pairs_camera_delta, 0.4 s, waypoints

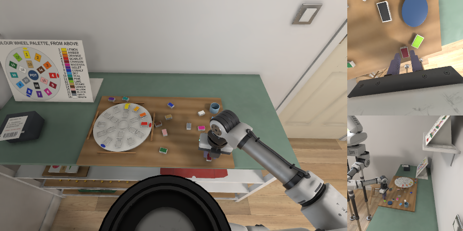R 145 156 658, -1 59 80, 99 14 -9, 27. Base. Head -7 53. Camera 668, 0 -60 -80

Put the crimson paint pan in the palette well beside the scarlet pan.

position x=+0 y=+7 z=+13 rotation rx=+0.0 ry=-0.4 rz=-0.6
